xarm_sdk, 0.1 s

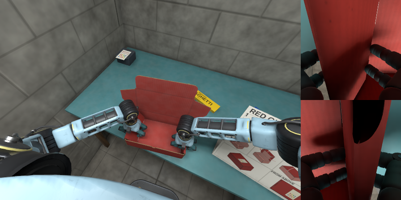R 384 -76 809, 0 -14 -99, 4 -99 14, 4, tips 19 -13 107, 19 7 107, -19 8 107, -19 -11 106. L 370 194 828, 0 0 -100, 6 -100 0, 54, tips 19 36 119, 19 -34 117, -19 -31 115, -19 31 115. Base. Head 17 54. Camera 122 23 1511, 56 18 -81, 30 -95 0
right.set_servo_cartesian([384.0, -76.3, 809.4, 171.7, 0.1, 2.1])
right.set_gripper_position(27)
right.move_thumb(18.6, -12.5, 106.5)
right.move_index(18.6, 7.3, 106.6)
right.move_middle(-18.6, 7.8, 106.9)
right.move_ring(-18.6, -11.5, 106.3)
left.set_servo_cartesian([370.1, 193.9, 828.4, -179.9, 0.0, 3.4])
left.set_gripper_position(411)
left.move_thumb(18.5, 36.3, 119.1)
left.move_index(18.6, -34.0, 117.1)
left.move_middle(-18.6, -30.6, 114.7)
left.move_ring(-18.6, 31.3, 115.0)
base.move(0.0, 0.0, 0.0)
head.move(17.4, 53.6)

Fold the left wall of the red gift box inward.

right.set_servo_cartesian([384.0, -76.8, 806.2, 171.7, 0.2, 2.1])
right.set_gripper_position(0)
right.move_thumb(18.6, -7.2, 103.4)
right.move_index(18.6, -4.7, 95.5)
right.move_middle(-18.6, -5.3, 93.1)
right.move_ring(-18.6, 0.6, 98.3)
left.set_servo_cartesian([368.4, 210.4, 821.7, -179.8, 0.1, 3.3])
left.set_gripper_position(338)
left.move_thumb(18.5, 30.5, 117.0)
left.move_index(18.6, -28.9, 116.6)
left.move_middle(-18.6, -29.1, 116.8)
left.move_ring(-18.6, 28.3, 116.4)
